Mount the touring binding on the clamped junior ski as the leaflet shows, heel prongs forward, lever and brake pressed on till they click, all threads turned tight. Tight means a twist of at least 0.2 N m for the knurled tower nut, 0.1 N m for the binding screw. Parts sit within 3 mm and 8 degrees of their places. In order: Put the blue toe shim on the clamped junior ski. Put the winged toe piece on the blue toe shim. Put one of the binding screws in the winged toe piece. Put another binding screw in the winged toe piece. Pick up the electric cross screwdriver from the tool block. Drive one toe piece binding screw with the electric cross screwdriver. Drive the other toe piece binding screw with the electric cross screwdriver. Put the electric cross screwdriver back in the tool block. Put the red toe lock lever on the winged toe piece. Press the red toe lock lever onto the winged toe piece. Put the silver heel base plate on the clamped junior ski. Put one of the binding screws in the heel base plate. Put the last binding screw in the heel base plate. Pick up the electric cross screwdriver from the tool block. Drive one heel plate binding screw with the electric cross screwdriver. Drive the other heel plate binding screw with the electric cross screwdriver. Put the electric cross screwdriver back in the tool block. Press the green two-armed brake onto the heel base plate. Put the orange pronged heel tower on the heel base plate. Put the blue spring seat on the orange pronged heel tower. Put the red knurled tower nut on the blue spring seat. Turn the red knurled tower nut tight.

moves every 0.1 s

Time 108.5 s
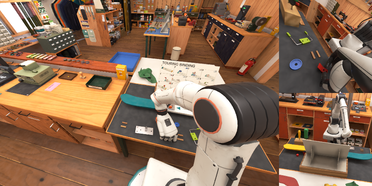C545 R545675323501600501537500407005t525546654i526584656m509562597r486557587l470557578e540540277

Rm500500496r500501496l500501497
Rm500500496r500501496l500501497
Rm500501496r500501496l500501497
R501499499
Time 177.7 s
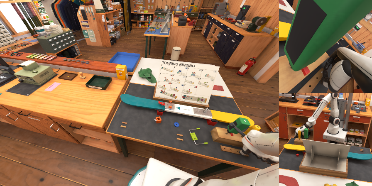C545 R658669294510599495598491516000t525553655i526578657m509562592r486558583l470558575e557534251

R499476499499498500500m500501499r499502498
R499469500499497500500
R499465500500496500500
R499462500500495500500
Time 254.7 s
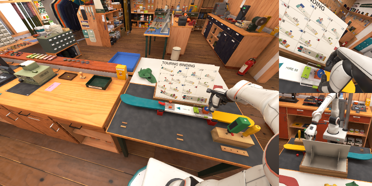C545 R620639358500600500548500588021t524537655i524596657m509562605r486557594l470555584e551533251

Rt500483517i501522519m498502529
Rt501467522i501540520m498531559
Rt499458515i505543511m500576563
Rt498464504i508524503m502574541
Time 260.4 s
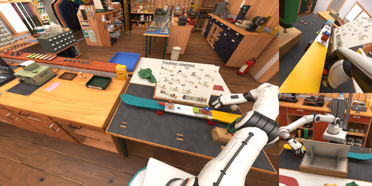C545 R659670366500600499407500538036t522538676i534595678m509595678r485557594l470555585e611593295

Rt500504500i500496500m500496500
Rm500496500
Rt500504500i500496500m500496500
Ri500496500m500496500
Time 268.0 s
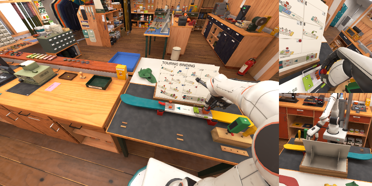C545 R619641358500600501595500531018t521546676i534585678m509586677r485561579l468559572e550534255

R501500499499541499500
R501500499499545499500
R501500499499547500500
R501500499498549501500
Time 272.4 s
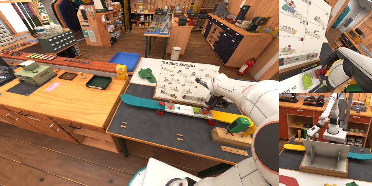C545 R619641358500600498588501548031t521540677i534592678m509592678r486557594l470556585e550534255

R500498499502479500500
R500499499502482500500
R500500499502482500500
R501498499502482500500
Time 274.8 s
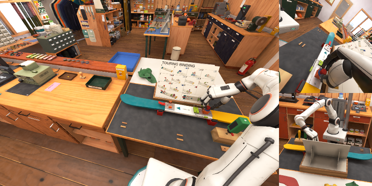C545 R619641357501600501404500528023t521544677i534588678m509588678r486557594l470556585e582550281

Rt500505500i500496500m500495500
Rt500499500i500496500m500499500
Rt500499500i500496500
Rt500504499i499500500m500498499
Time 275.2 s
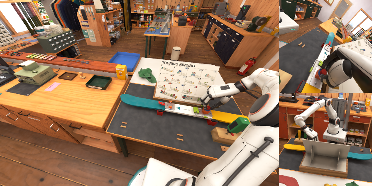C545 R619641357500600500404500529021t521544677i534585678m509587678r486557594l470556585e582551281

R500500499499508500500t501511497i499498499m500495498r500500497l500500498
R500500499500528500500t501514497i499497499m500494498r500500496l501500496
R499499499500544499500t502513497i499495499m500493498r500500496l501501496
R499498498501550499500t502514496i499494498r500500496l501501496
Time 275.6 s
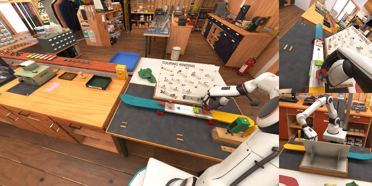C545 R619641357500600498421501562018t521547677i534586678m509586678r486557590l470556581e577545274

R498499499502549499500t502515496i499493498m499492497r500500496l501501496
R499499499502547499500r500501496
R499499499502544499500r500501496l500501497
R499499499502538498500r500501496l500501497
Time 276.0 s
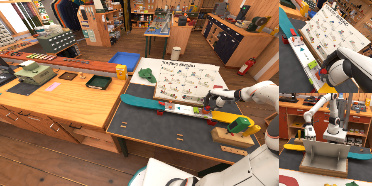C545 R619641358499600499488501599018t521547677i534585678m508585678r486558585l470558577e563537261

R499499499501530498500
R499499499501524498500r499501496l500501497
R499499499501523498500
R499499499500522499500
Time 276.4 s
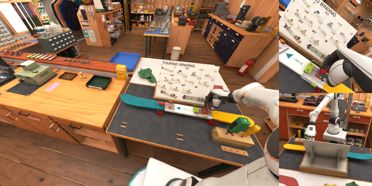C545 R619641357500600500525500597018t521547677i534586678m508586678r486558581l469559573e554534254

R500499500500520499500r500502499l500501499
R500499500500518499500
R499499500500517499500
R500499500500516499500i498493497r499502499
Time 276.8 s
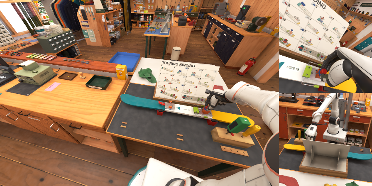C545 R619641358499600500548500588018t521547677i534586678m508586678r486560580l469560573e551534252

R500499500500517499500
R500499500500517499500
R500499500500517499500
R500499500499518499500
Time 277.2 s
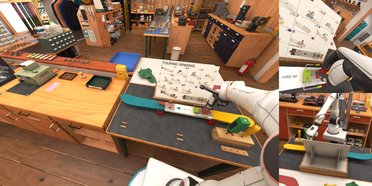C545 R619641358500600501571500570018t521547677i533586678m508586678r485561579l469560572e550533251

R500499500499519499500
R500499500500520499500
R500499499500519500500
R500499500499522500500
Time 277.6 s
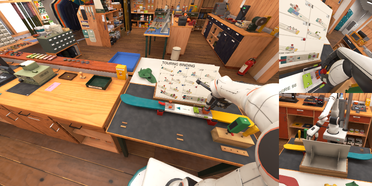C545 R619641358500600501587500549018t521547677i533586678m508586678r485561579l469560572e550534253

R501499500499533500500
R501499500499542499500
R501499500499547499500
R501499500499547500500
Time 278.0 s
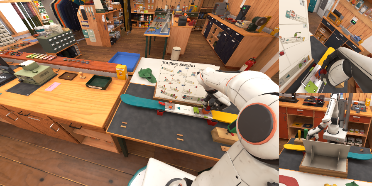C545 R619640358501600502600500493018t521546677i533586677m508585678r485561579l469560572e553536265

R501499499499549500500
R501499499498549501500
R501499499498551501500
R501500499499551501500
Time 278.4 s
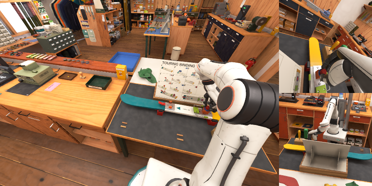C545 R619640358502600501568500426018t521546677i533585677m508585678r485561579l469560572e560545285

R501500498499553501500
R501499498499552502500
R501500498500553502500
R501500498501553502500
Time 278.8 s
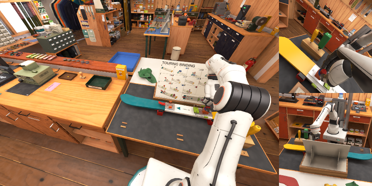C545 R619641358502600500493500400018t521546677i533585677m508585678r485561579l469560572e571558299

R501500498501551502500
R500500498501548502500
R500500498501545502500
R500499498501542501500
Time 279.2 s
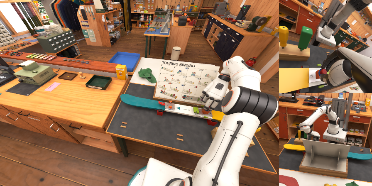C545 R620641357502600499422501437018t520546677i533585677m508585678r485561579l469560572e582564299

R500499498502541501500
R500499498502529501500
R500499498502513501500
hold
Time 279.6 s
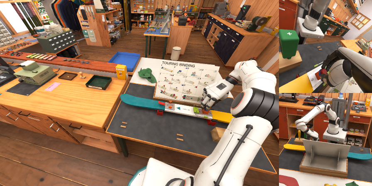C545 R620641357501600498406501467018t520546677i533585677m508585678r485561579l469560572e585561294

hold
R499499499502499501500t502511497i500496499m500495498
R499499499501498501500t500503500i500499500m500499500
R499499499501497500500t500499500i500501500m500501500
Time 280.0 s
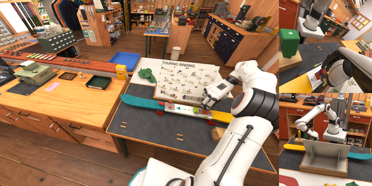C545 R619641357501600500406500465019t520545677i534585677m508586678r485561579l469560572e585561294

R500500499500494500500t500499500i499502500m500502500
R500500499500481500500t500498500i500502500m500502500
R499500499500467500500t500498500i500503500m500502500
R499499500500459500500t500495499i500505500m500505499r500499502l500499502
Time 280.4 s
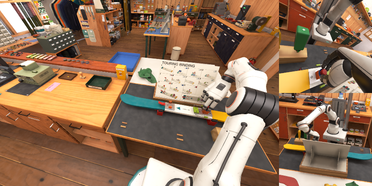C545 R620641357501600501424501435024t520543677i533588677m508588678r485561579l469560572e583563297

R499499500499455500500t501497499i500504500r501496505l501497504
R499500500499451499500r500497509l501497508
R498500500499449499500m501501500r500499506l501499504
R498499499499448499500t501500500r500500503l500500502
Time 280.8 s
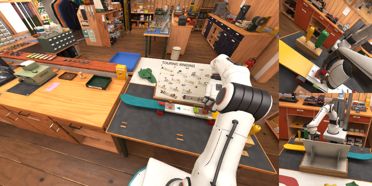C545 R620641358500600501488501401031t521540676i533592677m509593677r486558588l469557579e574560300

R499498499499447499500r500500503l500500502
R499498499499448499500
R499498500499448499500r500500503
R499498500500447499500r500500503l501500502
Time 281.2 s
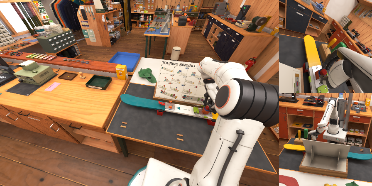C545 R620641358499600500556500417031t521540676i533592677m509593677r486558590l469557581e562548289

R499498499501449499500r500500503l501500502
R498498498501450499500l501500502
R498498499501451499500r500499502l501499502
R499498499501452499500
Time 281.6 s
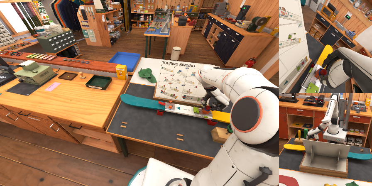C545 R620641358500600499599500488031t521540676i533592677m509593677r486557594l470556584e554538270

R499499498502454500500
R498498498502455500500
R499498498502462500500
R500498498502472500500
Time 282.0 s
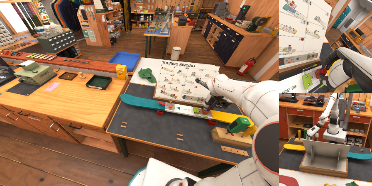C545 R619641358500600498588501548031t521540676i533592677m509593677r486557594l470556584e550534255

R500498499502479500500
R500498499502482500500
R500499499502482500500
R500499499501482500500
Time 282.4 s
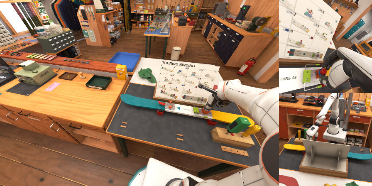C545 R619641358501600499572500569031t521540676i533592677m509593677r486557594l470556584e550533251

R500499499501483500500
R501499499501483501500
R501499499501483501500
R501499499501484501500
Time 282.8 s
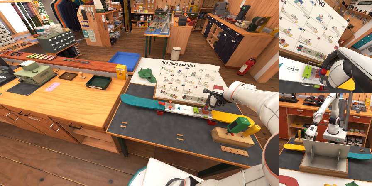C545 R619641358501600499549500587031t521540676i533592677m509593677r486557594l470556584e550533251

R500499499501484500500
R500499499501484500500
R500499500501481501500
R501499500500479501500
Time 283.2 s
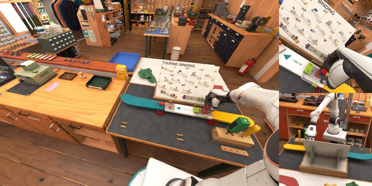C545 R619641357501600499524500597031t521540676i533592677m509593677r486557594l470556584e553534253

R501499500501477501500
R500499499501476501500
R501499499500475501500
R501499499500468501500
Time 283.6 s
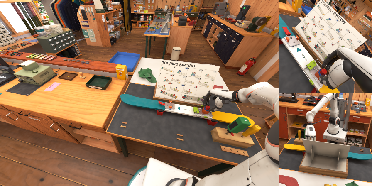C545 R619641357502600500491501600031t521540676i533592677m509593677r486557594l470556584e559535258

R501500500500462502500
R501500500500458502500
R500500500499453501500
R500500499499451501500
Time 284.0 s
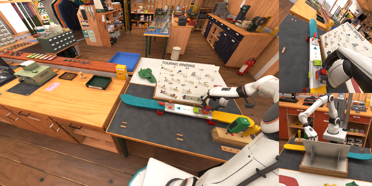C545 R619641357503600501426501567031t521540676i533592677m509593677r486557594l470556584e573542270

R501500499498451502500
R501500500498461502500t500504500i500497500m500496500
R500501500498481501500
R499500499498497501500t500504500m500496500
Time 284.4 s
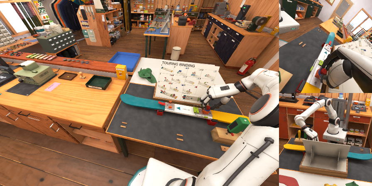C545 R619641357501600501404501528025t521543676i533589677m509589677r486557594l470556584e582550281

Rt500504500i500497500m500496500
Rm500496500
Rt500499500i500497500m500501500
Ri500497501m500501500
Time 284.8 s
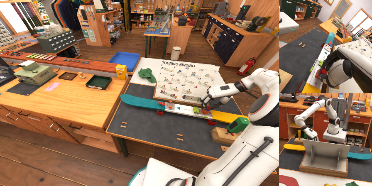C545 R619641357500600500404500529022t521544677i533587678m509588678r486557594l470556584e582551281

R500500499500510500500i500497501
R499500499500530500500t500503500i500501500m500498500r500500499
R499498499500545499500t501509498i500498498m499496498r500501497l500500498
R500498498501550499500t501514497i499496498m499494498r500500496l501500496
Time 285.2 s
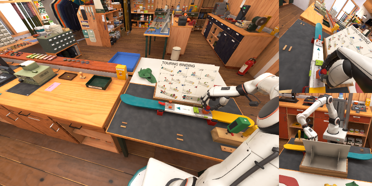C545 R619641357500600498429502571020t521546676i534586678m509587677r486557592l470556583e577545274

R499499499502549499500t502514496i499494498m499493497r500500496
R499498499502545499500t502513496r500500496l501501496
R499498499502542498500t502513496i499493498m500494498r500500496l501501496
R499498499502536498500r500501496
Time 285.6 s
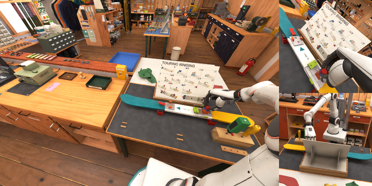C545 R619641357499600499488501599018t521547676i534586678m508586677r486557587l470557578e563537261

R499498499502529498500r500501496l500501497
R499498499501524498500r500501496l500501497
R499498499500523498500
R500498499500523499500r499501496l500501497
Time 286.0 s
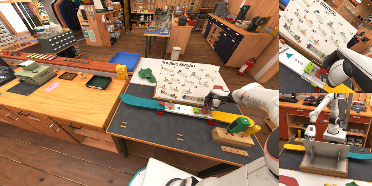C545 R619641357500600499526501597018t521547676i534586678m509586677r486558583l470558575e554534254

R500498499500520499500
R500498500500518499500
R500498500500517499500r500502498l500501499
R500498499500516499500
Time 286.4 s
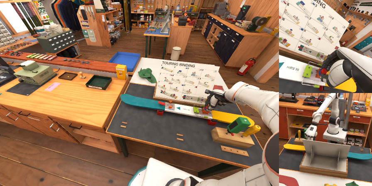C545 R619641358500600500551500586018t521547676i534586678m509586677r486559580l469559573e551534252

R499498499500516499500
R499498500500517499500
R500499500500518499500
R500499500500519500500
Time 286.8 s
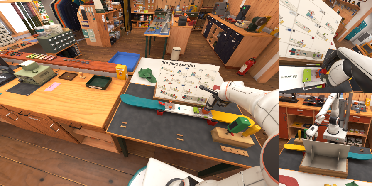C545 R619641358500600501572500569018t521547676i534586678m509586677r486560580l469559572e549533251

R500498500499519500500
R500498499499519500500
R500499500500520499500
R500499500500524499500
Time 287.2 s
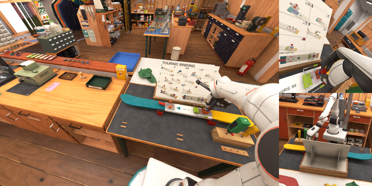C545 R619641358500600501590499544018t521547676i534586678m509586677r486560580l469559572e550534253

R500498499499534500500
R501499500499543500500
R501499500499547500500
R501498500499548500500
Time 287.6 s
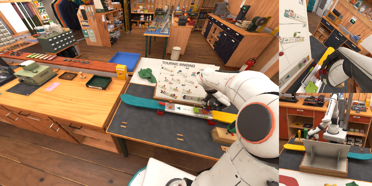C545 R619641358501600502598499482018t521546676i534585678m509585677r486560580l469559572e553536265

R501499499499549501500
R501499499499550501500
R501499499498552501500
R501499499499552502500
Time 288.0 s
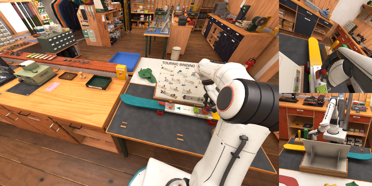C545 R620641358502600501558499418018t520546676i534585678m508585677r486560579l469559572e560545286

R501499498500553502500
R501499498500552502500
R501499498500552502500t503515496i499495498r499501500
R500499498500552502500
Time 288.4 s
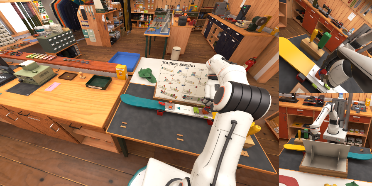C545 R620641357503600500481500402018t520546676i534584677m508585677r486560580l469559572e572558299

R500500498501551502500
R500499498502548502500
R500499498502546502500
R500499498502543502500
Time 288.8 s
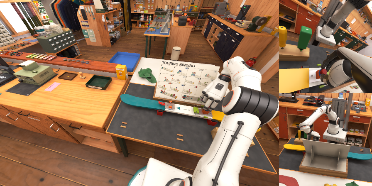C545 R620641357503600499421501438018t520546676i534585677m508585677r485561580l469559572e582563299

R500499498502540502500
R500499498502527502500
R500498499502511501500
hold
